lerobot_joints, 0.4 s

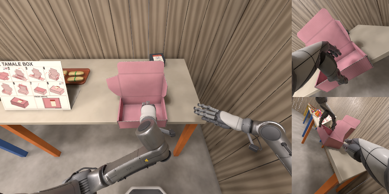R joints -14 45 4 125 86 -53 -43, 459 -320 863, 26 34 -90, 54 72 43, 34, tips 31 105 101, 29 152 109, 5 159 118, -19 157 105. L joints 15 5 -61 117 -35 -94 59, 486 -21 891, 30 1 -95, -95 -4 -31, 86, tips 10 0 134, 25 -101 136, 6 -104 135, -11 -104 131. Torso joints 762. Base. Head 0 49. Camera 131 -2 1458, 66 1 -75, 1 -100 0
{"right_j1.pos": -13.6, "right_j2.pos": 45.2, "right_j3.pos": 3.6, "right_j4.pos": 124.8, "right_j5.pos": 85.6, "right_j6.pos": -53.4, "right_j7.pos": -43.4, "right_grip.pos": 33, "right_thumb_x.pos": 30.5, "right_thumb_y.pos": 104.9, "right_thumb_z.pos": 100.8, "right_index_x.pos": 28.6, "right_index_y.pos": 151.6, "right_index_z.pos": 109.0, "right_middle_x.pos": 4.6, "right_middle_y.pos": 159.2, "right_middle_z.pos": 117.8, "right_ring_x.pos": -19.1, "right_ring_y.pos": 156.7, "right_ring_z.pos": 105.0, "left_j1.pos": 14.7, "left_j2.pos": 5.5, "left_j3.pos": -60.6, "left_j4.pos": 116.6, "left_j5.pos": -35.2, "left_j6.pos": -94.1, "left_j7.pos": 59.2, "left_grip.pos": 83, "left_thumb_x.pos": 10.3, "left_thumb_y.pos": -0.2, "left_thumb_z.pos": 133.8, "left_index_x.pos": 24.7, "left_index_y.pos": -101.2, "left_index_z.pos": 135.6, "left_middle_x.pos": 6.2, "left_middle_y.pos": -103.6, "left_middle_z.pos": 135.1, "left_ring_x.pos": -11.3, "left_ring_y.pos": -103.7, "left_ring_z.pos": 131.2, "t1.pos": 761.9, "forward.pos": 0.0, "left.pos": 0.0, "turn_left.pos": 0.0, "pan.pos": 0.3, "tilt.pos": 48.8}

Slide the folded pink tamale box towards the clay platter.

{"right_j1.pos": -13.6, "right_j2.pos": 45.2, "right_j3.pos": 3.6, "right_j4.pos": 124.8, "right_j5.pos": 85.6, "right_j6.pos": -53.4, "right_j7.pos": -43.4, "right_grip.pos": 34, "right_thumb_x.pos": 30.2, "right_thumb_y.pos": 104.6, "right_thumb_z.pos": 100.3, "right_index_x.pos": 29.1, "right_index_y.pos": 154.7, "right_index_z.pos": 104.8, "right_middle_x.pos": 4.6, "right_middle_y.pos": 161.7, "right_middle_z.pos": 114.1, "right_ring_x.pos": -18.7, "right_ring_y.pos": 156.4, "right_ring_z.pos": 105.8, "left_j1.pos": 14.1, "left_j2.pos": 6.2, "left_j3.pos": -61.0, "left_j4.pos": 116.3, "left_j5.pos": -35.6, "left_j6.pos": -92.7, "left_j7.pos": 59.8, "left_grip.pos": 69, "left_thumb_x.pos": 11.8, "left_thumb_y.pos": -8.1, "left_thumb_z.pos": 133.8, "left_index_x.pos": 24.7, "left_index_y.pos": -94.7, "left_index_z.pos": 135.2, "left_middle_x.pos": 6.2, "left_middle_y.pos": -95.2, "left_middle_z.pos": 135.1, "left_ring_x.pos": -11.3, "left_ring_y.pos": -95.3, "left_ring_z.pos": 131.2, "t1.pos": 761.9, "forward.pos": 0.1, "left.pos": -0.1, "turn_left.pos": 0.0, "pan.pos": 0.4, "tilt.pos": 48.8}
